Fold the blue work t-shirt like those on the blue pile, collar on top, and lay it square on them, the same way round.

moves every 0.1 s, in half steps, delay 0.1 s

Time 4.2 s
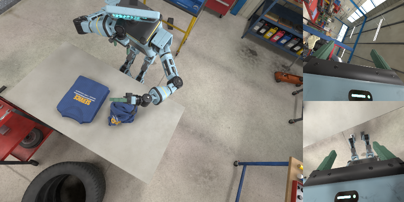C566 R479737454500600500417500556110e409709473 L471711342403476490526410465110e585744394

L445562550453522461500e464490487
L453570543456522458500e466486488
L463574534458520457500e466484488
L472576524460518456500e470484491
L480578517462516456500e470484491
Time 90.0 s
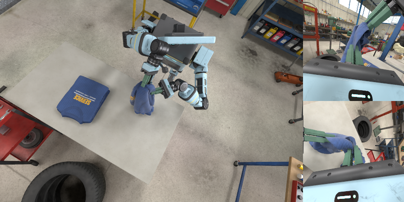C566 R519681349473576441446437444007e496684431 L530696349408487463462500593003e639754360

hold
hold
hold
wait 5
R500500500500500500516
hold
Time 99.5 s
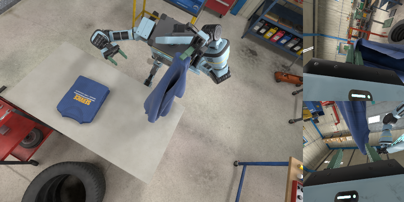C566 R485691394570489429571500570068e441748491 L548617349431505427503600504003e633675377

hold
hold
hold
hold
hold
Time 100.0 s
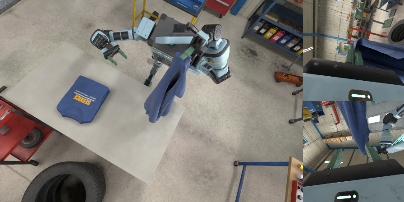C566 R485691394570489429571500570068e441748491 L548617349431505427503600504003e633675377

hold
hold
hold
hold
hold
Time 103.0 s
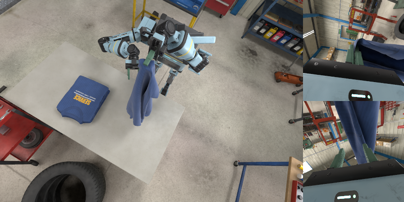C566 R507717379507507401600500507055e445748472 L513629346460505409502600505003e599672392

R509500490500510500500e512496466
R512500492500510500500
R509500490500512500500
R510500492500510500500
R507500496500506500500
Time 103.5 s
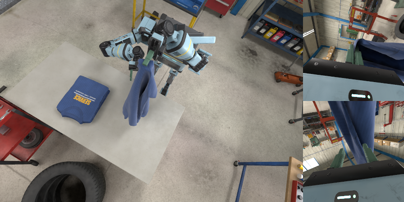C566 R510717376497507400600500497055e449748461 L513629346461505408502600505003e597672393

hold
hold
hold
hold
hold
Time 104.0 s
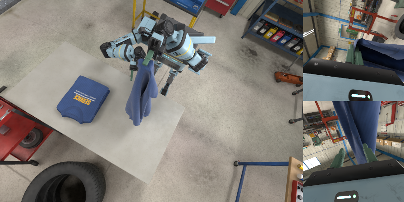C566 R511717376495507400600500495055e450748459 L513629346460505408502600505003e597672393

hold
hold
hold
hold
hold
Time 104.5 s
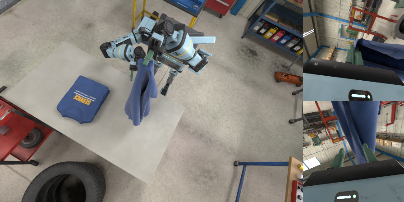C566 R511717376495507400600500495055e450748459 L513629346460505408502600505003e597672393

hold
hold
hold
hold
hold
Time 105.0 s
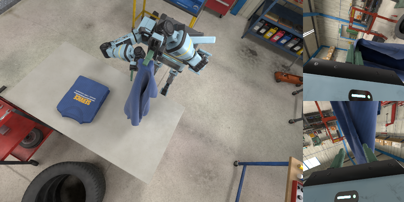C566 R511717376495507400600500495055e450748459 L513629346460505408502600505003e597672393

hold
hold
hold
hold
hold
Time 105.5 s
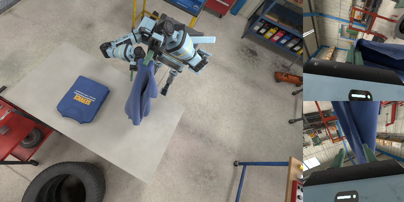C566 R511717376495507400600500495055e450748459 L513629346460505408502600505003e597672393

hold
hold
hold
hold
hold
hold
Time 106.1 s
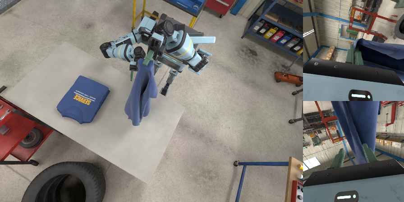C566 R511717376495507400600500495055e450748459 L513629346460505408502600505003e597672393

hold
hold
hold
hold
hold
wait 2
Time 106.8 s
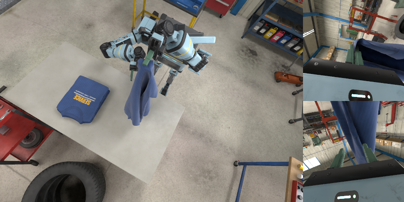C566 R511717376495507400600500495055e450748459 L513629346460505408502600505003e597672393

hold
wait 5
R508502478504500501494
R514502455508500499488
R518504446510500499500
R516504446511500501500
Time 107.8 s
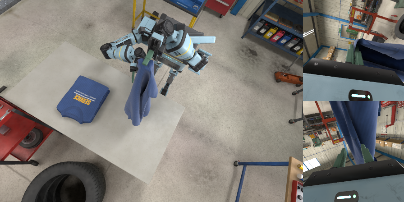C566 R512717371495510401600500495043e452748454 L513629347460505408502600505003e597672393

R509502453508500499500
R502504457e511490482
R499506460504498499500e508492487
R499504460504498501497
R499504458504500501500
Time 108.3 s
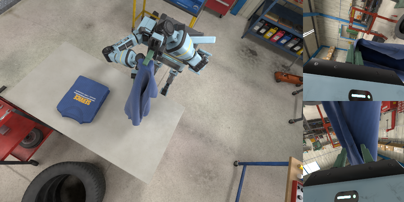C566 R514718357496517402600500496042e458745446 L513629346461505408502600505003e597672393

R497504461
R499504477
hold
hold
hold
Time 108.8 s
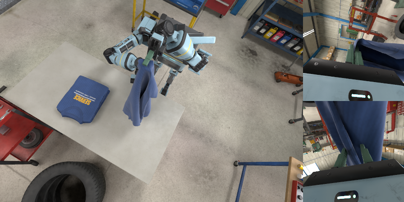C566 R514719351496519402600500496040e460745443 L513629346460505408502600505003e597672393

hold
hold
hold
hold
hold
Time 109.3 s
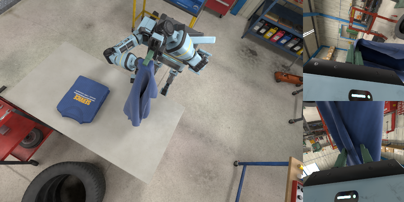C566 R514719351496519402600500496040e460745444 L513629346460505408502600505003e597672393

hold
hold
hold
hold
hold
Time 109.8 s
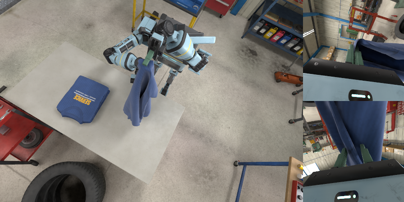C566 R514719351496519402600500496040e460745444 L513629346460505408502600505003e597672393

hold
hold
hold
hold
hold
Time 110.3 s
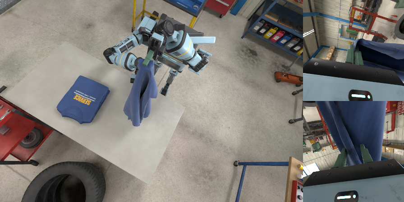C566 R514719351496519402600500496040e460745444 L513629346460505408502600505003e597672393

hold
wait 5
R500500500502500499490
hold
R500500500500500500500
R500500500
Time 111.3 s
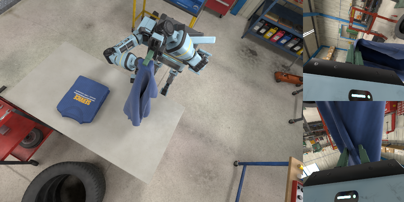C566 R514719351496519402600500496030e460745443 L513629346460505408502600505003e597672393

hold
R500500500500500500490
R498500501
hold
hold
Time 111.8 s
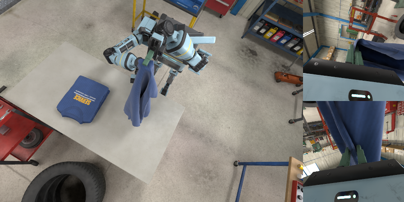C566 R514719351496519402600500496020e460745444 L513629346460505408502600505003e597672393

R500500500500500500490
hold
R498500501
hold
hold
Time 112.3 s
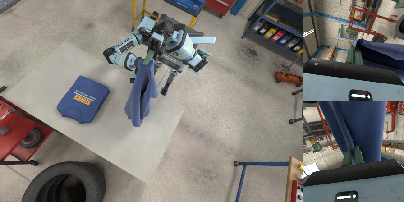C566 R514719351496519402600500496010e459745444 L513629346460505408502600505003e597672393

R500500500500500500495
R500500500500500500495
hold
R498500501
hold
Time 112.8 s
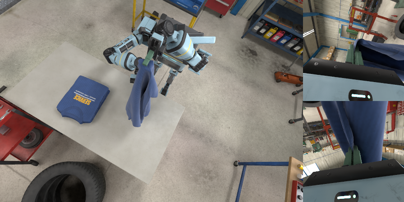C566 R513719351496519402600500496003e459745444 L513629346460505408502600505003e597672393

hold
hold
hold
hold
hold
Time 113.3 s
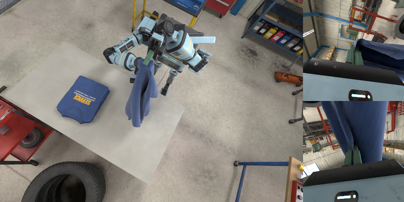C566 R513719351496519402600500496003e459745444 L513629346460505408502600505003e597672393

hold
hold
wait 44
R488488508501500510500 L513498496500502500500
R473476515501498523500 L527498491500504500500
R468470517501498527500 L534498489502504499500
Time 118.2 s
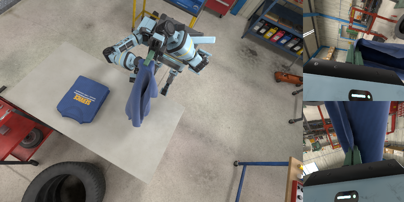C566 R510716353495519402600508496003e457742446 L516628345459505409502600505003e601672390

R468472517503498527500 L532498489501504497500
R468472517503500527500 L532496489499504498500
R466470518503500527500e479462526 L532496489500504500500
R468472517502498525500e479464530 L534498489502504499500
R468470517502498525500 L534498489502504499500
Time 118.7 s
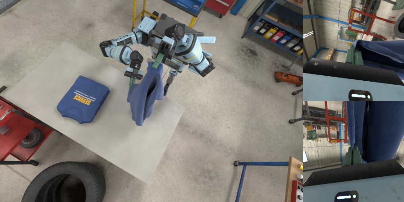C566 R502710357491519402595530497003e452735451 L524628343456506410503600506003e608672385

R470466517503500527500 L532498489
R472458518503502527500 L532498489502502499500
R474456517504502526500 L532498489
R473456515504502526500 L534498489
R473458515504502526500 L532500489499502498500
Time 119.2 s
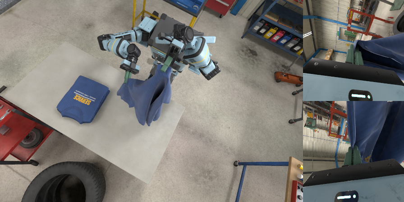C566 R495699361486519403585552498003e449726457 L532628340454508411503600507003e616673381

R473458515504502526500 L534500489
R474456517504500526500 L532498489502502499500
R476454516504500526500 L532498489
R479448513504502526500 L531502492
R484442510506504525500e504456507 L527506493501502497500
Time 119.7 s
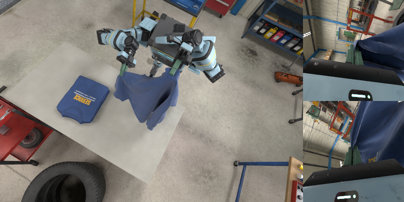C566 R488687366480519404570571499003e447717462 L541627337453509412504600508003e624674378

R486440509506502525500e510450505 L527506493
R487438511506502525500 L525504494
R487438511504502526500 L526504496502500499500
R487438511504502526500 L526506496
R487440511506502525500 L525506494502502499500
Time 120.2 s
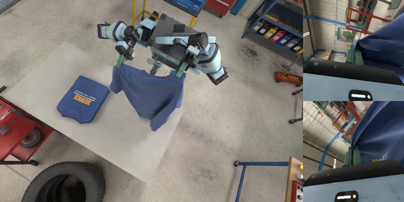C566 R484671368473518405551586502003e450705463 L548629335453511413505599510003e630676376

R489438510506502525500 L525506494501502497500
R492436507506502523500 L523506494501502497500
R497434505506504523500 L520506496504502499500
R499434504508504523500 L517506494504500499500
R499434504510502522500 L517508494503500497500
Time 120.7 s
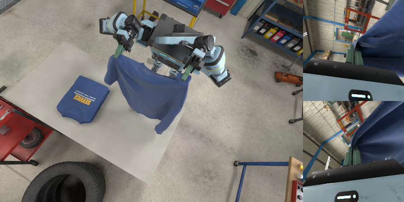C566 R482654370467517407531595506003e455695462 L554631334451513414506599512003e635678374

R497434503510502522500 L517508494
R499432503508502523500 L519506494502500499500
R499434504508502523500 L519506494504500499500
R499438504507502521500 L518506496
R499460504504502513500
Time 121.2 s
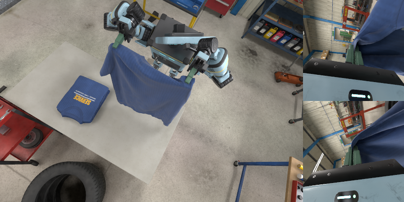C566 R481636371462517409511598514003e463683461 L559633332451516414508599514003e639680373

L502500499
hold
R497500499
hold
hold
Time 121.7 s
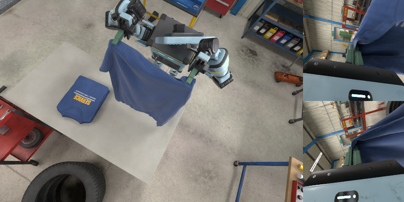C566 R481633371460517410507599516003e466679460 L560633332451517414508599514003e640680373

hold
hold
hold
hold
hold
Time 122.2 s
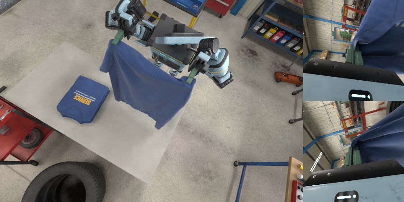C566 R481633371460517410507599515003e466679460 L560633332451516414508599514003e640680373

hold
hold
hold
hold
hold
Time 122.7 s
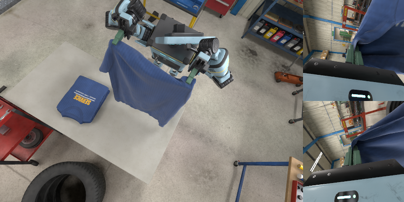C566 R481633371460517410507599515003e466679460 L560633332451516414508599514003e640680373

hold
hold
hold
hold
hold
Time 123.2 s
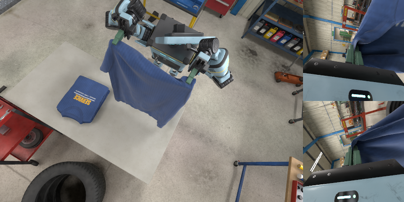C566 R481633371460517410507599515003e466679460 L560633332451516414508599514003e640680373

hold
hold
hold
hold
hold
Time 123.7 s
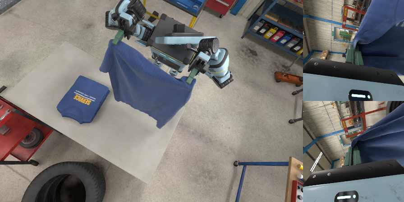C566 R481633371460517410507599515003e466679460 L560633332451516414508599514003e640680373

hold
hold
hold
hold
hold
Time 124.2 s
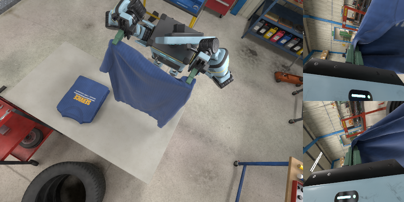C566 R481633371460517410507599515003e466679460 L560633332451516414508599514003e640680373

hold
hold
hold
hold
hold
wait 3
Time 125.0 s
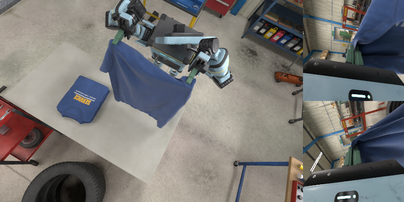C566 R481633371460517410507599515003e466679460 L560633332451516414508599514003e640680373

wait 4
B506500500
B518499499
B534497499
B547496499
L491508486501500497500 B555496499
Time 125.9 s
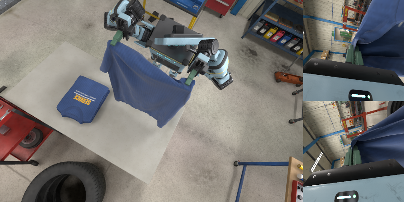C566 R479632367460516410507599515003e463679454 L557632327451516414508599514003e636680367

B556496498
B552496498
B542497498
B528498499
B513499500
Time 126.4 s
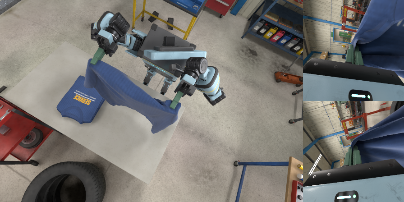C566 R462633341460517410507598516003e448679431 L540633301451517415509599515003e621680342

hold
hold
hold
hold
hold
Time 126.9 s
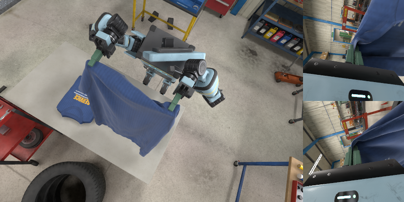C566 R461633340460517410507599515003e447679429 L539633300451517415508599514003e620680340

hold
hold
hold
hold
hold
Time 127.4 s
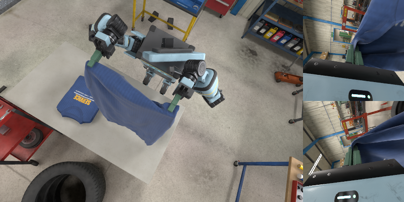C566 R461633339460517410507599515003e446679429 L539633299451517415509599514003e619680340

hold
hold
hold
hold
hold
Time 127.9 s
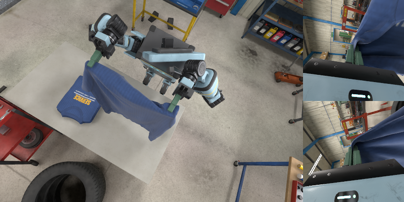C566 R461633339460517410507599515003e446679428 L539633299451517415509599514003e619680340

hold
R500500500
hold
hold
hold
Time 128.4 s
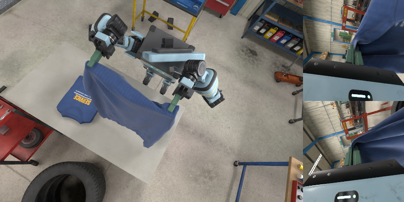C566 R461633339460517410507599515003e446679428 L539633299451517415509599514003e619680340

hold
hold
hold
hold
hold
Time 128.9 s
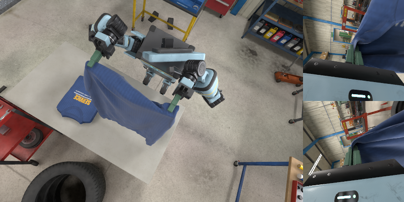C566 R461633339460517410507599515003e446679428 L539633299451517415509599515003e619680340

hold
hold
hold
hold
hold
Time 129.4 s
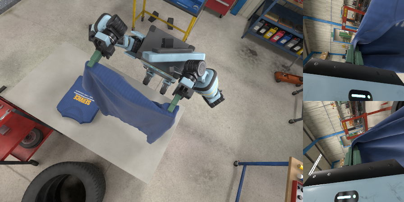C566 R461633339460517410507599515003e446679428 L539633299451517415509599515003e619680340

hold
hold
hold
hold
hold
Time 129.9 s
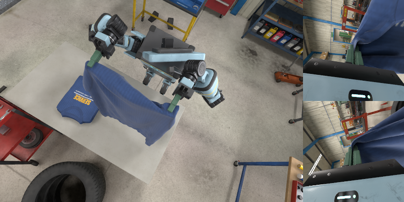C566 R461633339460517410507599515003e446679428 L539633299451517415509599514003e619680340

hold
hold
hold
hold
hold
